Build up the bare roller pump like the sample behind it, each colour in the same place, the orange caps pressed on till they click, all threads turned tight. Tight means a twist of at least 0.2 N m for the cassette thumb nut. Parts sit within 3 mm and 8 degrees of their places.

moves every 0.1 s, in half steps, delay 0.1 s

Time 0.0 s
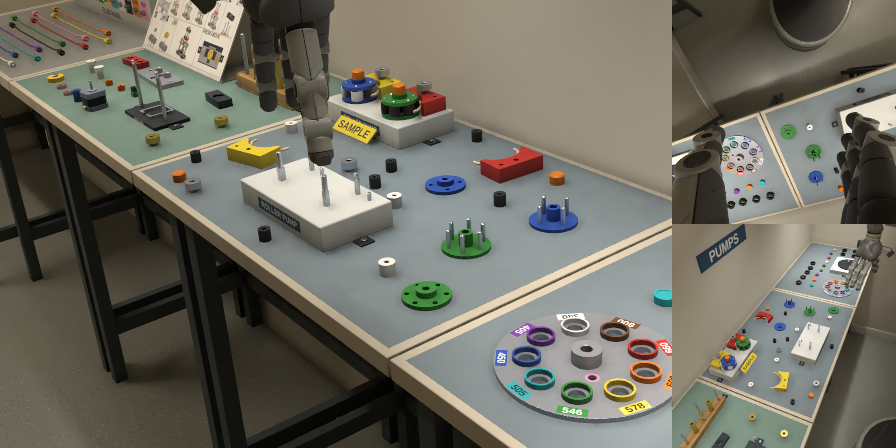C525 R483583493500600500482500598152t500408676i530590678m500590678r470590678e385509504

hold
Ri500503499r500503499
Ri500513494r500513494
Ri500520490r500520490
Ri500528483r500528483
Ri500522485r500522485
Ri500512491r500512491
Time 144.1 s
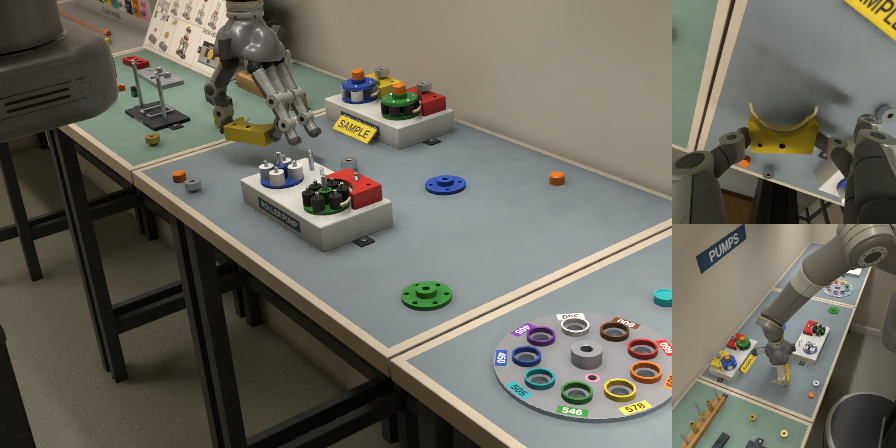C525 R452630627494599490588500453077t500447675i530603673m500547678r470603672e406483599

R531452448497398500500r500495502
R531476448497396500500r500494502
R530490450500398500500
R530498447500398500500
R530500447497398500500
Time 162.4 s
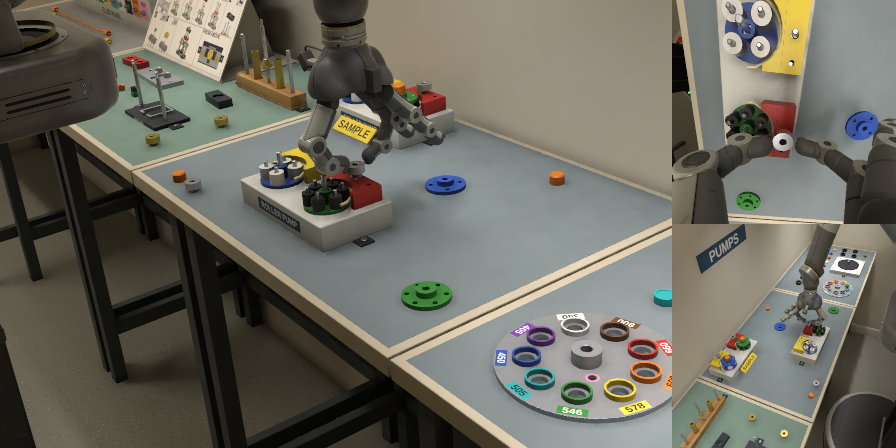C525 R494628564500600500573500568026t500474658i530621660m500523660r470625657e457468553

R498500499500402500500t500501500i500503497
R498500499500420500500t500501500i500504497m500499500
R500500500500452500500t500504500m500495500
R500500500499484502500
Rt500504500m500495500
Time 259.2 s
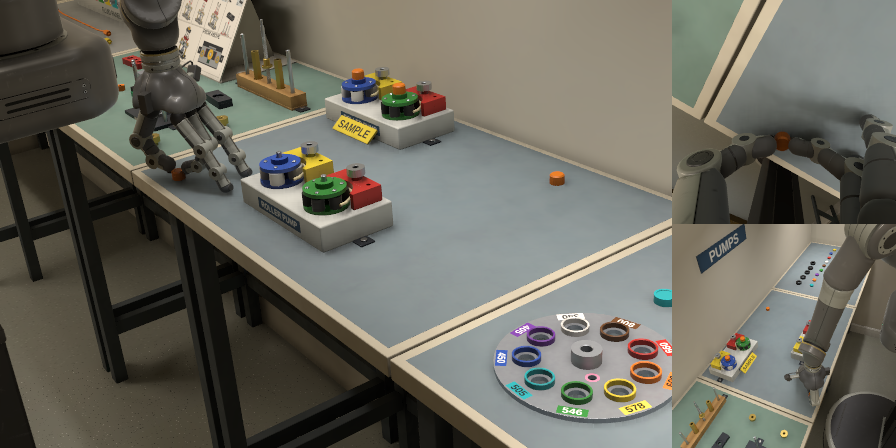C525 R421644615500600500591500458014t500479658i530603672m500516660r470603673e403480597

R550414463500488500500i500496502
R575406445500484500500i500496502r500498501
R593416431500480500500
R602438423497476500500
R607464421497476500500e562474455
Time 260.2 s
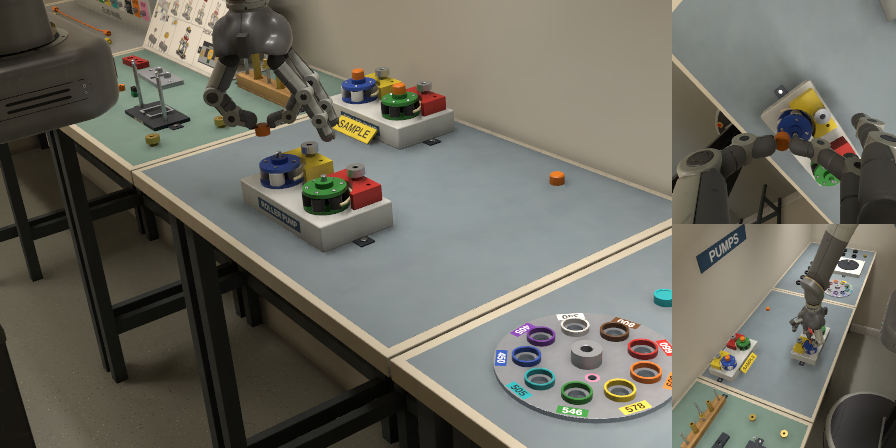C525 R463618585500600501599501490014t500479658i530596676m500516660r470597676e426459569

R509516495e515510507
R501510498498500499500e506506505
R500502500
hold
R500500500
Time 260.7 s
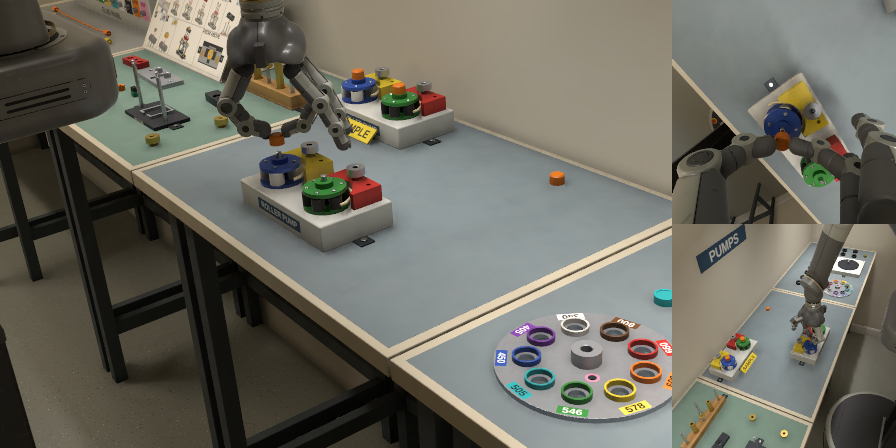C525 R466621582500600500600500493014t500479658i530596676m500516660r470597676e430461569

hold
hold
R500508503
R501516506
R501516506
R500512503
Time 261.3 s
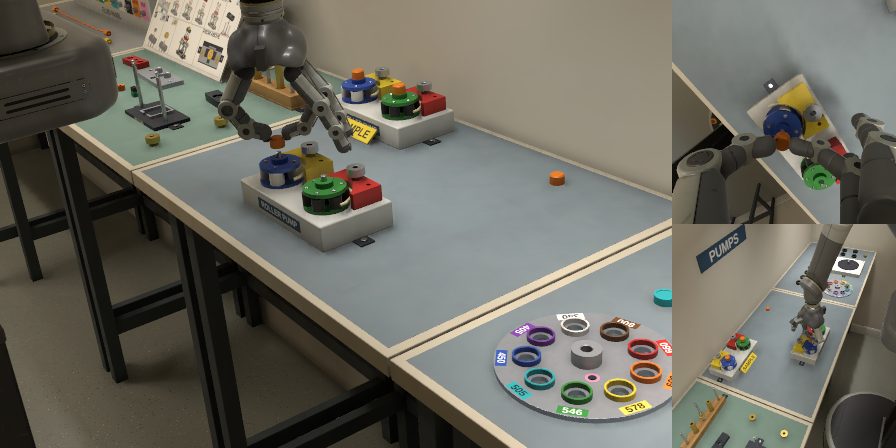C525 R466623583500600500600500493014t500479658i530596676m500516660r470597676e432462571

R500510500
R500508500
R500508500
R500508500
hold
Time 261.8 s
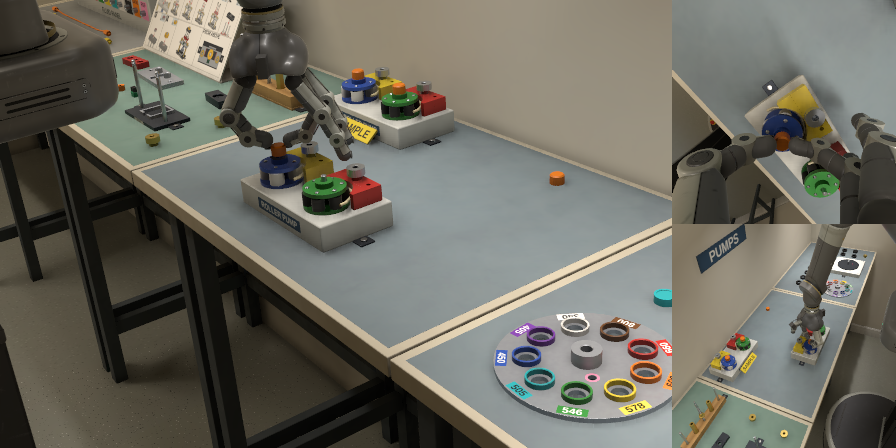C525 R466626583500600500600500492014t500479658i530596676m500516660r470597676e434464572

hold
hold
Rt500503499i500499500m500496498
Rt500500501i500501500m500499500
Rt500498500i500501500m500502500
hold
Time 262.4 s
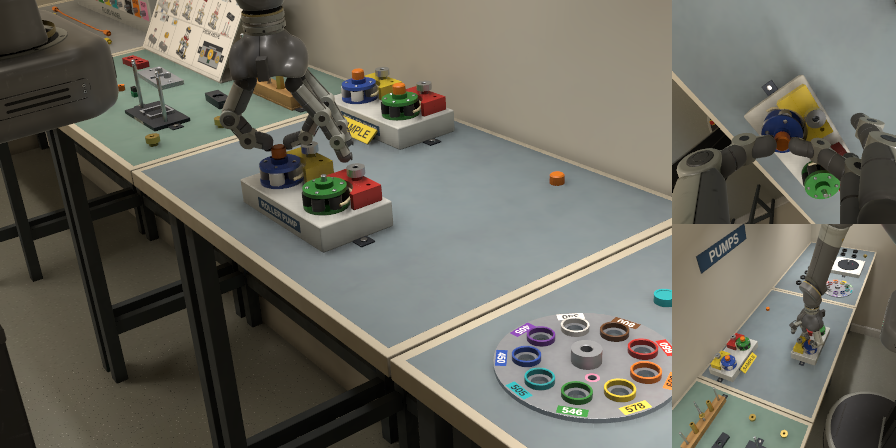C525 R466626583500600500600500492014t500479658i530596676m500516660r470597676e434464572

Ri500499500
Rt500501500i500508495m500502500r500509495
Ri500515491r500516491
Ri500518489r500516490
Ri500518488r500513491
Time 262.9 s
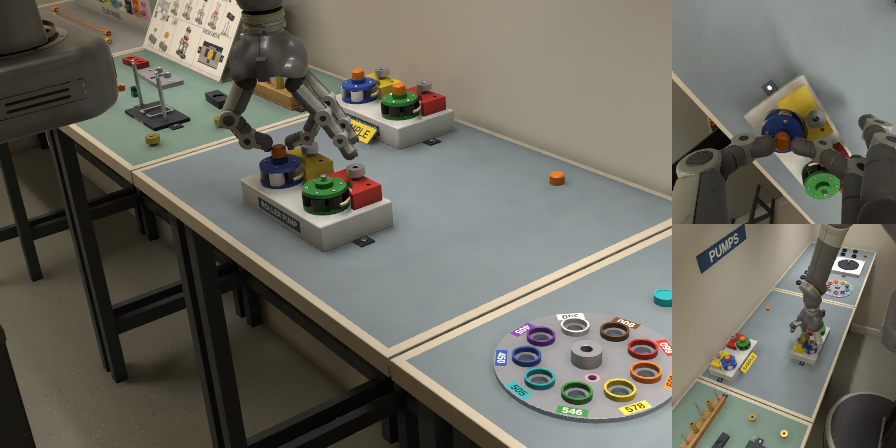C525 R466626583500600500600500492017t500478658i530607670m500518660r470609670e434464572

Ri500512491
Rt500501499r500507495
R501498498r500505496
R500492497i500505496r500505496
R498488496t500501499i500507494m500498499r500507493
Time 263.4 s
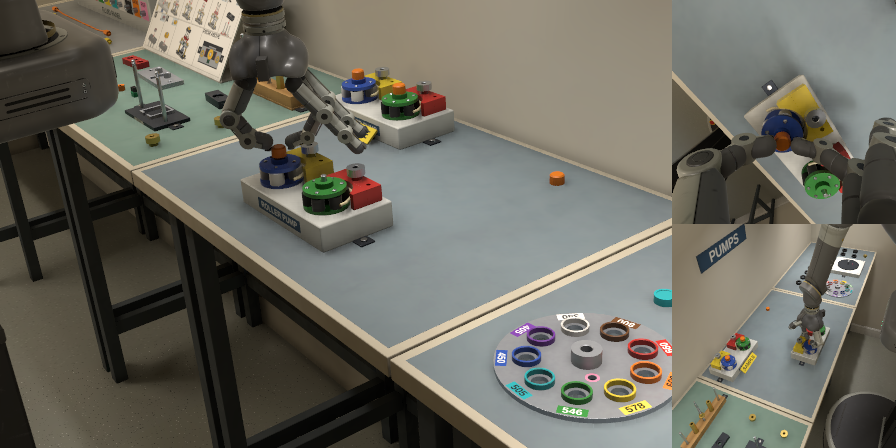C525 R466626583500600500600500492017t500479658i530618663m500519660r470618663e434464572

R498488496t500506497i500504496m500491495r500504497
R500492497t500511495i500498501m500483491r500498501
R500496497t500502501i500502498m500499501r500504496
Rt500501501i500502498m500500502r500503497
R500500500t500505499i500496503m500494499r500497502
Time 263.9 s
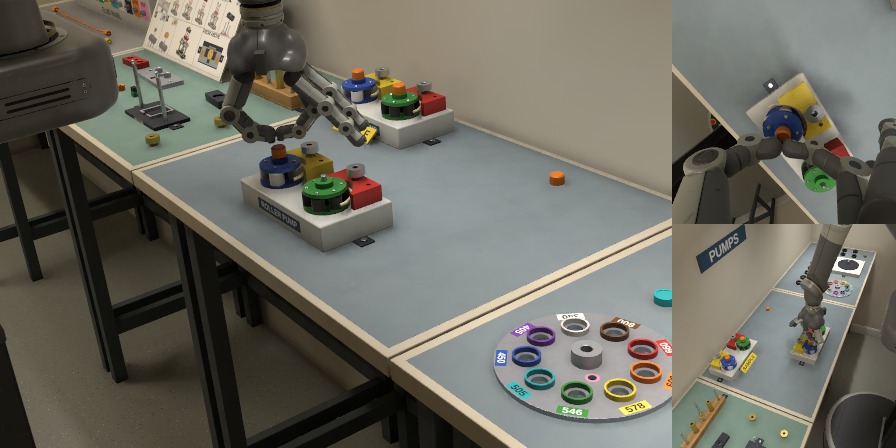C525 R466623582500600500600500492001t500485656i530622659m500509656r470621660e432462570

Rt500503501i500502498m500498502r500502498
Rt500503502m500498503r500503498
Rt500503502m500500503
Rt500504500
R500502500t500503498i500500501m500496498r500499501
R500508500t500504497i500493506m500493496r500493506
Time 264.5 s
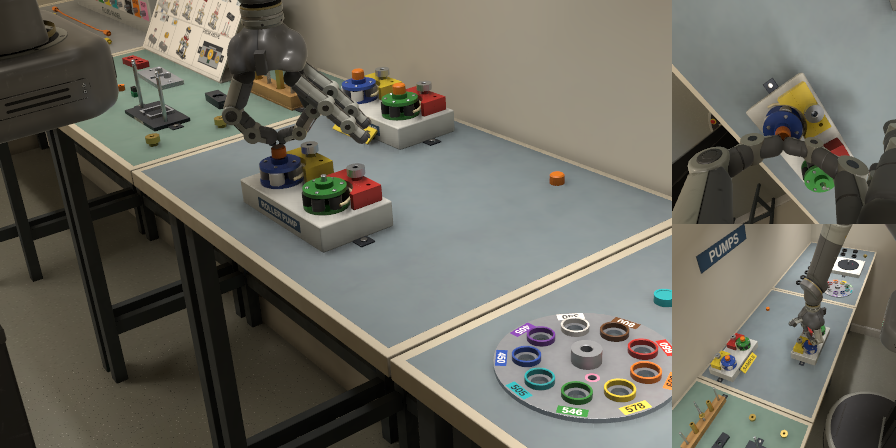C525 R466624582500600500600500492000t500488659i530624657m500508660r470625657e432462570

R500512500t500502498m500496498r500492507
R500512500t500501499i500492506m500497499r500493506
R501512498i500492506r500495504
R500518500t500506497i500493505m500490495r500499501
R500524500t500511494i500493505m500482490r500498501
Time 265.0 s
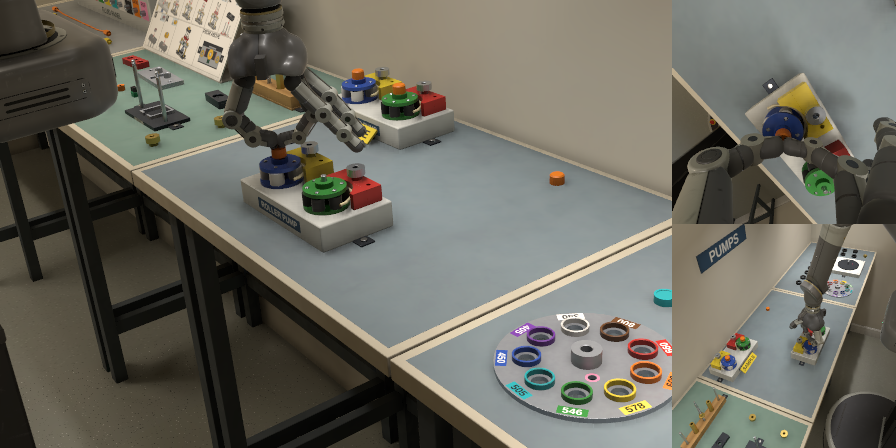C525 R466625583500600500600500493000t500488657i530615664m500507659r470617664e434463571

R500526500t500514493i500492505m500479487r500496503
R503530500i500492505m500480489r500494504
R504534498i500492505r500492505
R506536499t500512496i500492505r500493505
Ri500493503r500493504
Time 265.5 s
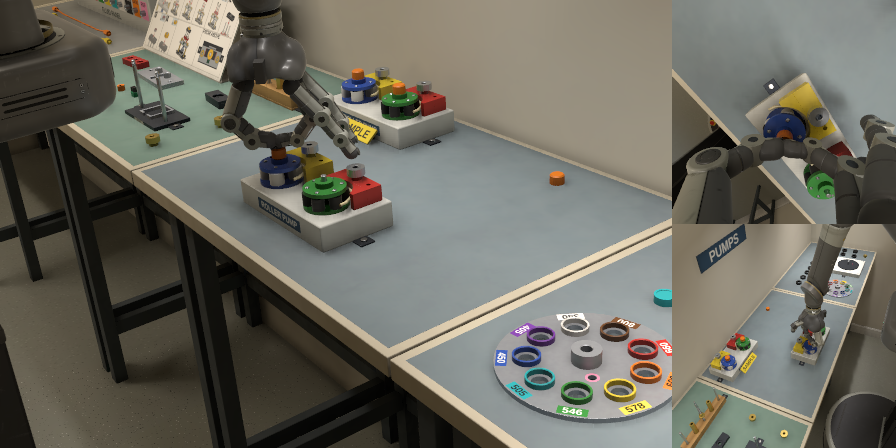C525 R466626583500600501600500492000t500489653i530604672m500506655r470610669e436464571

Ri500496502m500481492r500494503
Ri500497501r500498501
Ri500497501r500496502
Rr500495502
Rr500496502
R504528498r500496501
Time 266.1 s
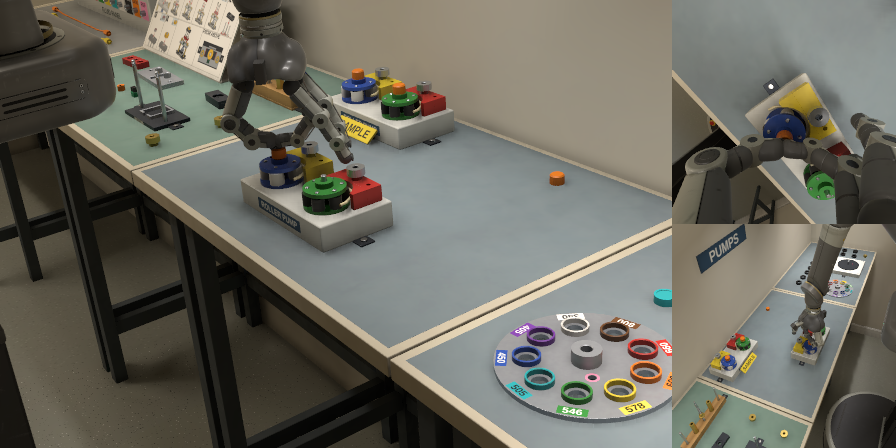C525 R466627583500600501600500492000t500489652i530595676m500506654r470600674e436464571

R504520498r500496502
R504510498t500507499i500499500m500490496
R504500498t500504501m500494499r500497501
R504492498t500503501i500503499m500496499r500501499
R503488500t500498502i500515493m500502501r500514493
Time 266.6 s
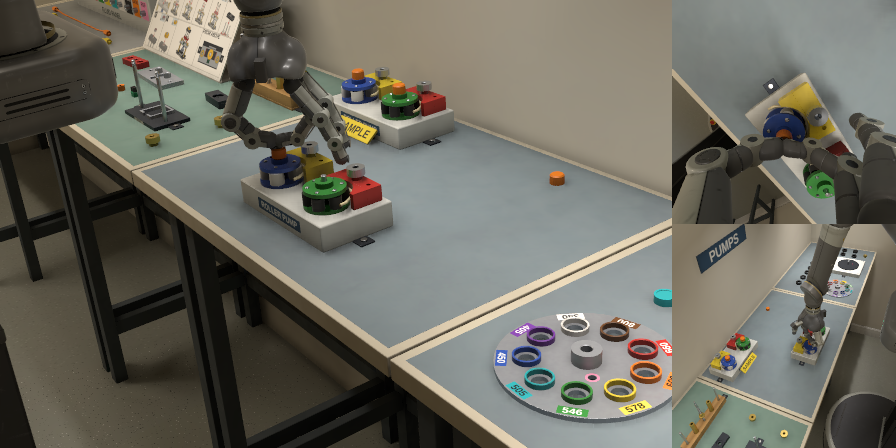C525 R466626583500600500600500493000t500488654i530593676m500506656r470595676e434464571

R500488500t500493502i500519490m500510502r500518490
R500492500t500491502i500521487m500512502r500521487
R500496500i500516489r500516489
Ri500513490m500505501r500514489
hold
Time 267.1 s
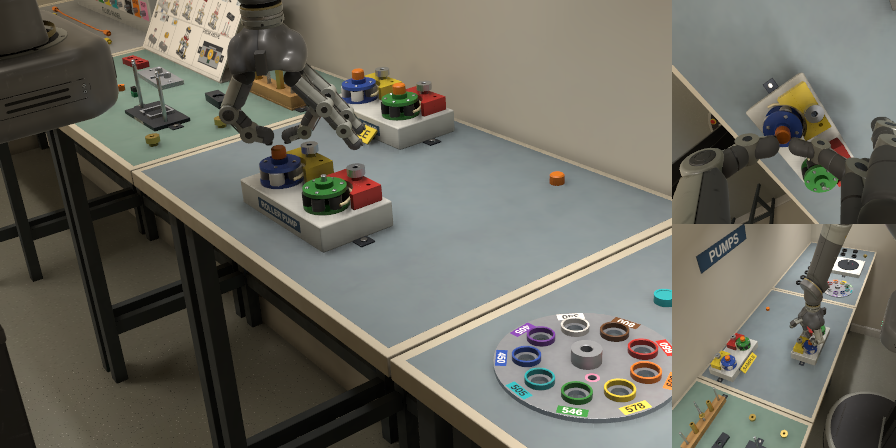C525 R466624582500600500600500492013t500481657i530617663m500517659r470617663e433462570

hold
hold
hold
hold
R500504500
R500510500
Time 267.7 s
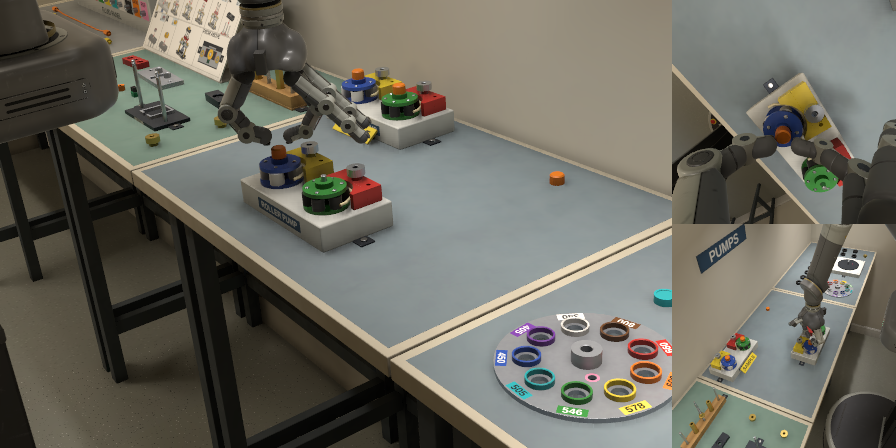C525 R466624583500600500600500492016t500479658i530624657m500519660r470625657e432462570

R500512500
R501510498
R501506498
R500502500
hold
Rm500496500
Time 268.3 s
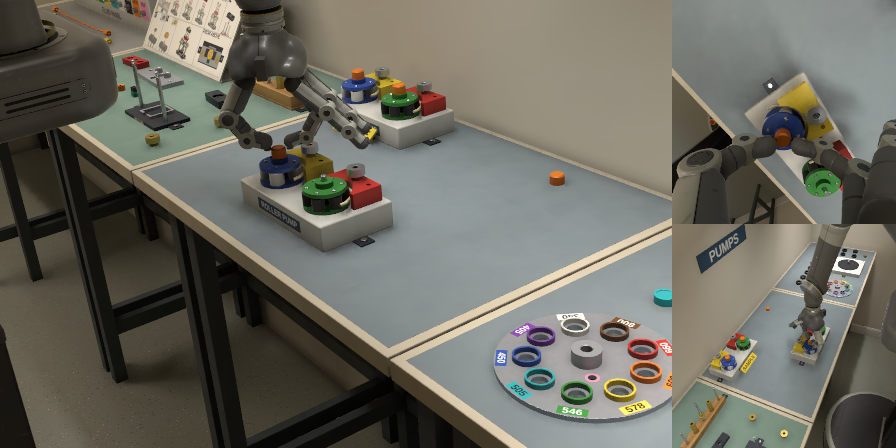C525 R466626582500600500600500492016t500479658i530624657m500519660r470625657e434464571

hold
Rm500495500
Rm500499500
Rt500502500i500499501m500499499r500497503
Ri500497502r500494505
Ri500496503
Rm500498499
Ri500495504r500496503
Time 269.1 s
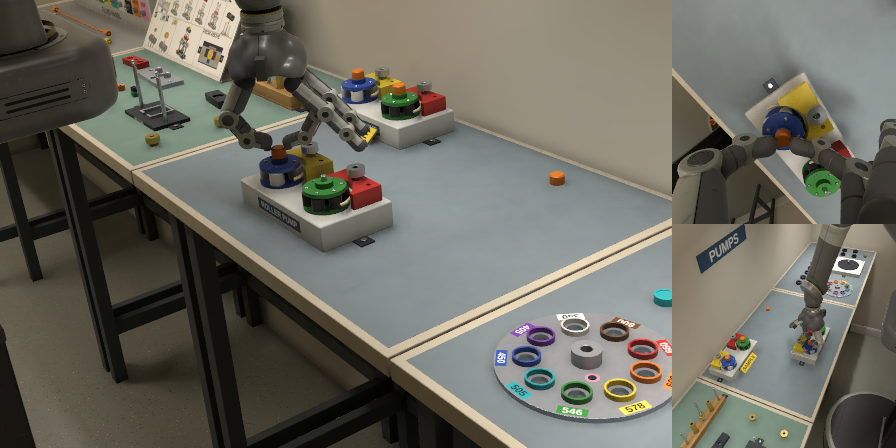C525 R466626582500600500600500492014t500479658i530621660m500517660r470619661e434464571

hold
R500498500
R500496500
R500494500i500499501r500499501
R500492500i500499501m500499500
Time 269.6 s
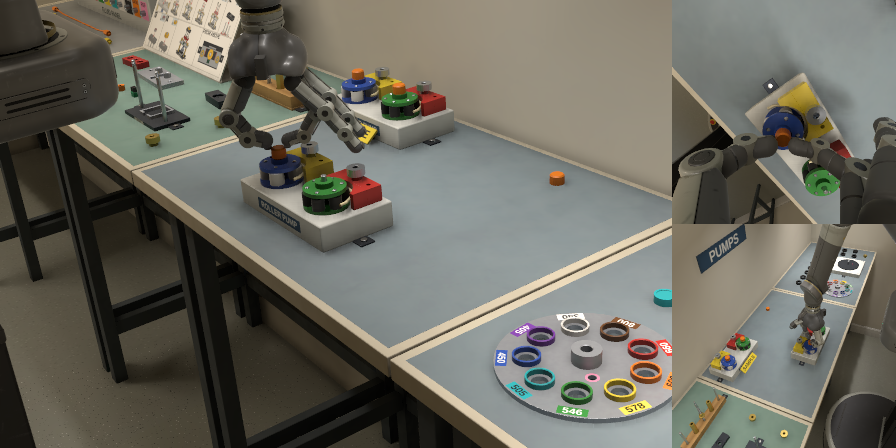C525 R466625583500600500600500492011t500480658i530616664m500515659r470616664e434463571

Rt500503500i500508493m500497501r500509493
Rt500505500m500496501
R501500498t500505500m500495500r500507494
Rt500505500m500495500
R501498498t500496500m500506500
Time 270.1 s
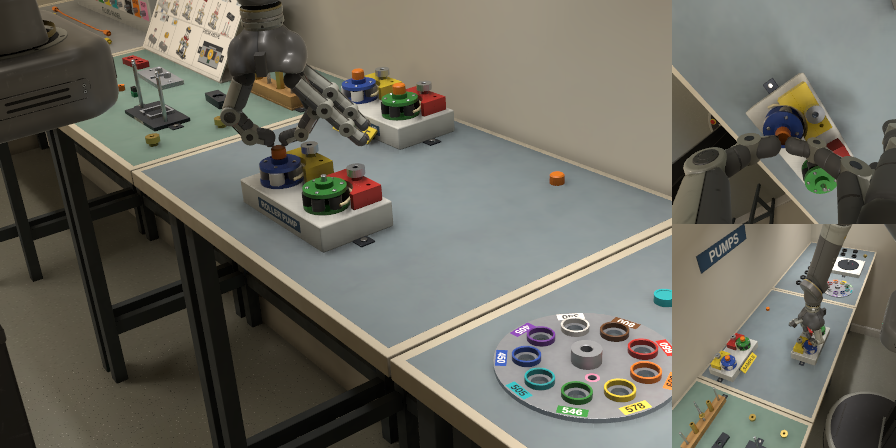C525 R466624582500600500600500492003t500485658i530624657m500511660r470624658e433463571

R507492501500504500500t500490500m500513500
R518486499500510500500r500502498
R547490499500526500500
R578498498500544500500
R605502497500558500500
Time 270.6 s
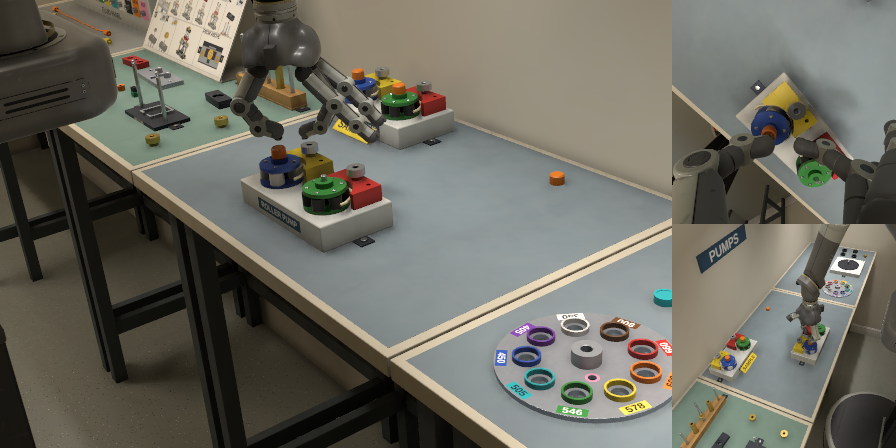C525 R474622582500600500598500478023t500476658i530624657m500522660r470623659e433463571

R621500497500568500500
R626500496500572500500
R632500495501572498500
R632500495500572497500
R629500496498574499500
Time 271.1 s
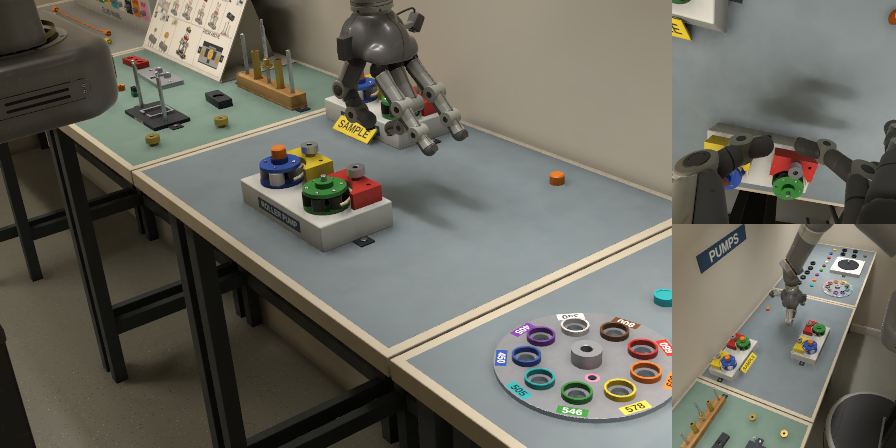C525 R508622581499600500563500422024t500475658i530624657m500523660r470623659e443476579

R629500496501574498500
R631500497501572498500
R632500495500572497500
R629504496500572497500
R618516497502566497500
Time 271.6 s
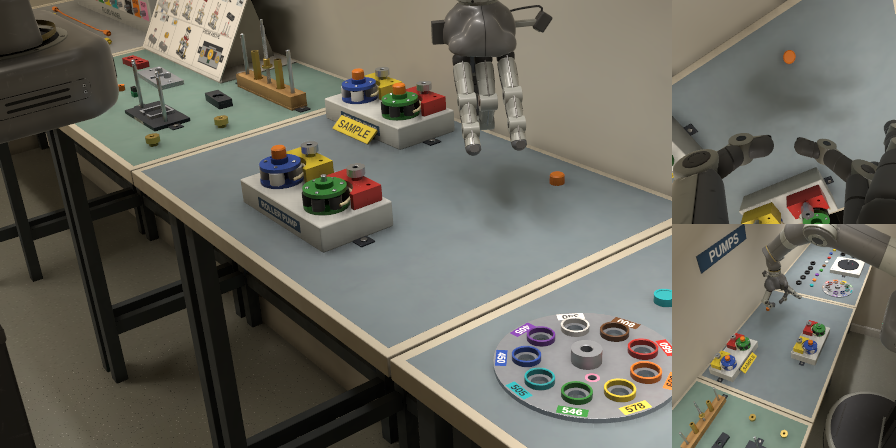C525 R544622580499600499497499400024t500475658i530624657m500523660r470623659e459498584

R608530497502558497500
R587548498500548497500
R562568499500534497500
R536562500502520497500
R517538498
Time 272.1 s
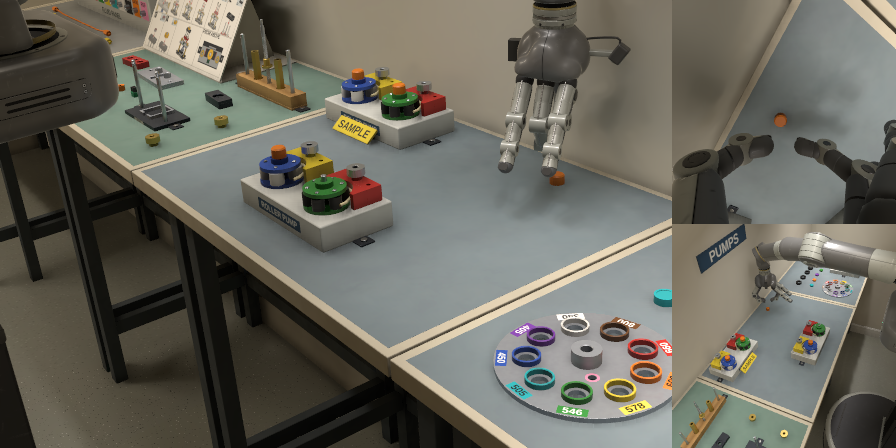C525 R567635580498600499453498412024t500475658i530624657m500523660r470623659e476526576

R506514499
hold
hold
R500500500
hold
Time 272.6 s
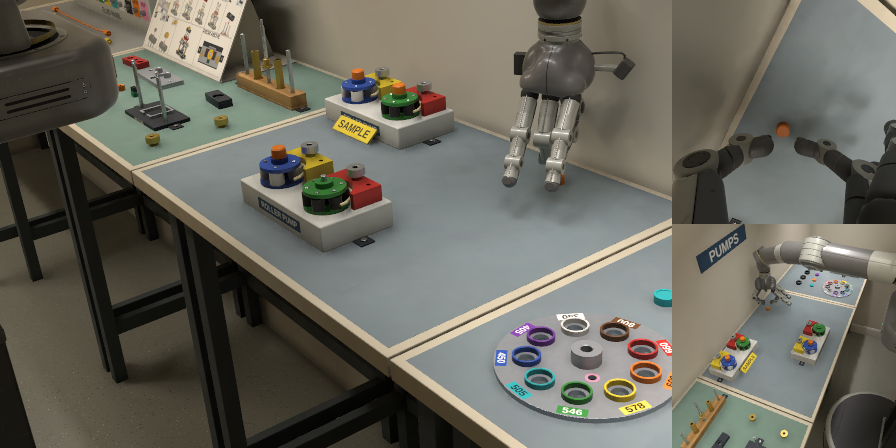C525 R568638580500600500451500413024t500475658i530624657m500523660r470623659e477531574

R499508502
R499520504500502500500
R498530503
R499530502
R500524500
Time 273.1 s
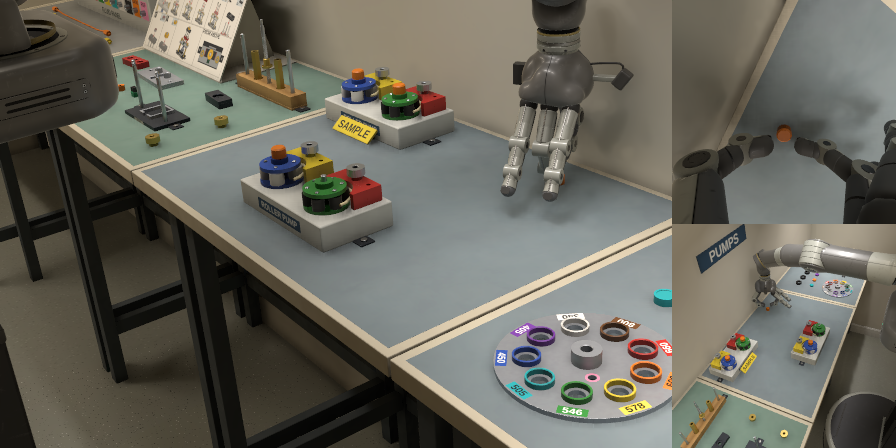C525 R568643581499600500451500413024t500475658i530624657m500523660r470623659e478533574

R500516500
R500510500
hold
hold
Rt500506500m500495500r500502498
hold
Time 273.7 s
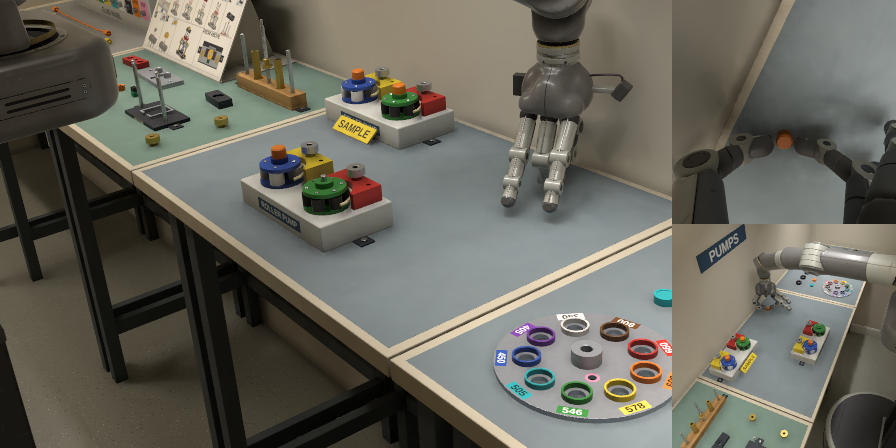C525 R568646581500600500451500413024t500475658i530624657m500523660r470623659e478536573

Rt500506500m500495500
Rt500504500m500495500
Rt500499500m500498500
Rt500499499i500499501m500497498r500502498
Rt500501498i500496504m500494497r500499501
